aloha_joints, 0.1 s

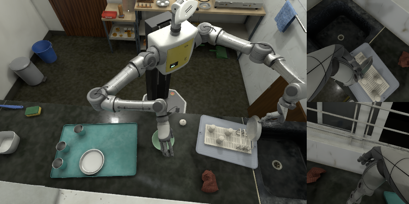R joints 32 87 -22 129 -141 79 -77, 578 -391 224, 49 10 -87, 67 -68 29, 104, tips 9 -10 133, 25 112 135, 6 113 135, -11 113 131. L joints 89 39 -67 44 -78 84 -120, 761 91 277, -37 -60 -71, -72 -30 63, 0, tips 18 -45 133, 21 -59 135, 5 -56 134, -11 -47 60. Torso joints 701. Base. Camera 750 -618 1137, -43 28 -86, 55 83 -1
[1.546, 0.686, -1.174, 0.764, -1.363, 1.462, -2.087, 0.00, 0.018, -0.045, 0.133, 0.021, -0.059, 0.135, 0.005, -0.056, 0.134, -0.011, -0.047, 0.060, 0.555, 1.515, -0.376, 2.251, -2.465, 1.376, -1.349, 1.00, 0.009, -0.010, 0.133, 0.025, 0.112, 0.135, 0.006, 0.113, 0.135, -0.011, 0.113, 0.131, 0.701, 0.000, 0.000, 0.000]

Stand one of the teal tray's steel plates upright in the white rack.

[1.547, 0.682, -1.175, 0.756, -1.364, 1.464, -2.091, 0.00, 0.015, -0.075, 0.117, 0.021, -0.039, 0.125, 0.005, -0.043, 0.126, -0.011, -0.047, 0.060, 0.554, 1.514, -0.377, 2.248, -2.466, 1.372, -1.350, 1.00, 0.009, -0.010, 0.133, 0.025, 0.112, 0.135, 0.007, 0.113, 0.135, -0.011, 0.113, 0.131, 0.701, -0.001, 0.001, 0.018]
